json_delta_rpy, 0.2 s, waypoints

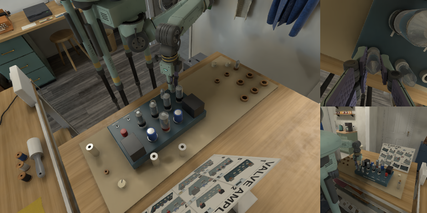R 519 -60 105, 0 0 -100, 26 -97 0, 19. Base. Camera 925 -459 655, -50 38 -77, 71 70 -12

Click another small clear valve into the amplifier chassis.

{"arm": {"position": {"x": 1.4, "y": 0.1, "z": -13.3}, "rotation": {"roll": -0.1, "pitch": -0.1, "yaw": -0.1}, "grip": 0.08}, "base": {"forward": -0.4, "left": -0.4, "turn_left": 0.0}}
